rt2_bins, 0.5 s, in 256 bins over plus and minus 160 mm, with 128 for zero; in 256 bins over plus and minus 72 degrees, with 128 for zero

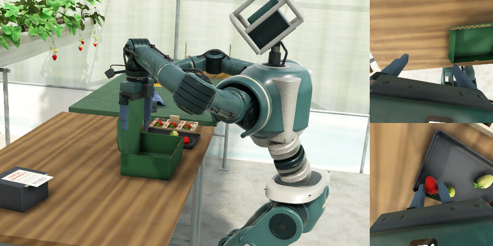R 550 -33 39, 0 1 -100, -61 -79 -1, 32. L 302 380 216, 0 0 -100, 0 -100 0, 110. Base. Camera -493 1601 643, 44 -85 -28, -88 -48 5

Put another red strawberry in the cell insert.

0 145 40 146 128 128 100 182 128 128 128 128 128 128 0 128 128 128
